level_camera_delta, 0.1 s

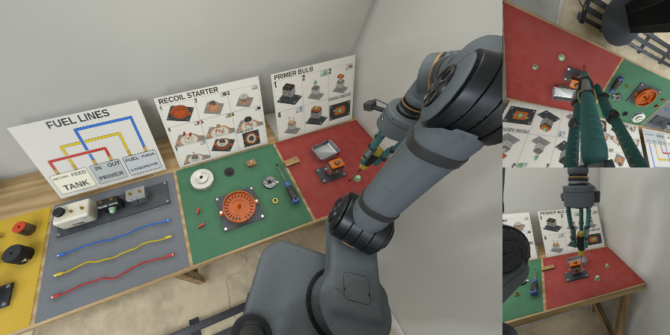R 385 543 384, -1 100 -1, -9 -1 -100, 33. Camera 772, 0 84 54, 100 0 0

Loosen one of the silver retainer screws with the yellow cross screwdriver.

R496492519500547499482
